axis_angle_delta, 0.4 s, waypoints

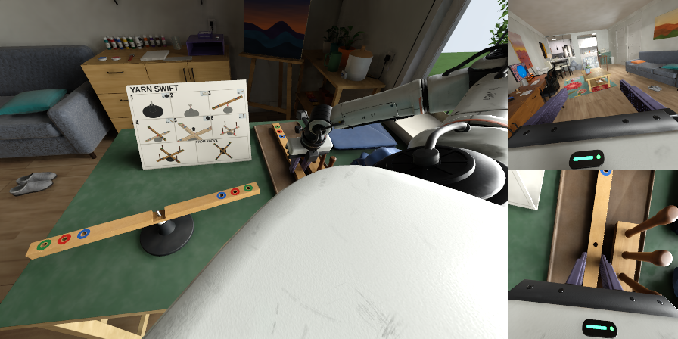R 294 -599 26, 22 -22 -95, -70 -71 1, 31. L 2 657 388, 90 42 -7, 42 -91 0, 128. Base. Head -55 44. Camera 117 -67 538, 41 -59 -69, -82 -57 0

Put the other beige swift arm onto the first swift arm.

right position: 0.1 0.0 14.5; rotation: 0.25 -0.12 0.96 1.5; gripper: 0.0
left position: 0.0 0.0 0.0
base: 0.0 0.0 0.0
head: 0.1 0.0
